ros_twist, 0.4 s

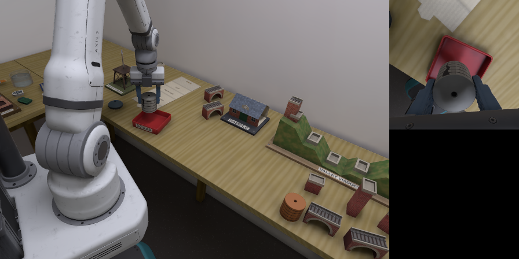R 359 297 903, 0 0 -100, 88 -48 0, 53. Base. Camera 24 -453 1430, 46 63 -63, 84 -55 6

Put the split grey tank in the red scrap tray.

twist: {linear: {x: -0.001, y: -0.018, z: -0.038}, angular: {x: 0.00, y: 0.00, z: 0.00}}
gripper: {position: 0.045}
cmd_vel: {linear: {x: 0.000, y: 0.000}, angular: {z: 0.000}}
